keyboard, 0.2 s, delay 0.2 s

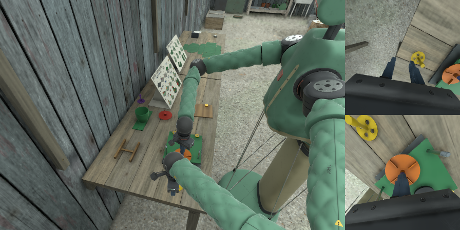R 70 849 660, 0 100 0, -78 0 62, 0. L 16 822 421, 0 100 1, 6 -1 100, 36. Base. Camera 944, 1 66 75, 100 -2 0

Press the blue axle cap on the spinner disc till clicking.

R> r10
